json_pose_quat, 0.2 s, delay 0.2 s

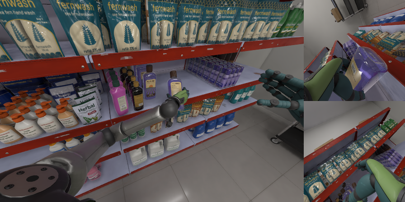R 497 -123 322, 13 99 8, 92 -15 35, 96, tips 15 -12 123, 21 106 124, 4 106 125, -13 107 122, -28 104 102. L 656 159 115, 78 59 -20, -60 80 5, 79, tips 17 -2 125, 22 -96 125, 5 -96 125, -12 -94 121, -28 -93 108. Camera 127 41 465, 70 37 -61, 47 -88 0
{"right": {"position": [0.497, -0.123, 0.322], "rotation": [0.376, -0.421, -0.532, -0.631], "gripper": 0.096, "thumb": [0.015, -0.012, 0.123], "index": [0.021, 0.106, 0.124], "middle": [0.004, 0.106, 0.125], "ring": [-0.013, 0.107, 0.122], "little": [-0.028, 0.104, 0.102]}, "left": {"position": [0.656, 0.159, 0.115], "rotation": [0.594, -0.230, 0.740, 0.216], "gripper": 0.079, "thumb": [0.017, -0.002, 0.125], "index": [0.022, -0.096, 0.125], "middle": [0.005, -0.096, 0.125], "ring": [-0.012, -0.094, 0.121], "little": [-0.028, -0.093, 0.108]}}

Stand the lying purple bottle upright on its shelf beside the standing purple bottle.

{"left": {"position": [0.620, 0.177, 0.127], "rotation": [0.687, -0.210, 0.642, 0.268], "gripper": 0.064, "thumb": [0.014, -0.050, 0.115], "index": [0.021, -0.069, 0.125], "middle": [0.005, -0.080, 0.124], "ring": [-0.011, -0.086, 0.121]}}
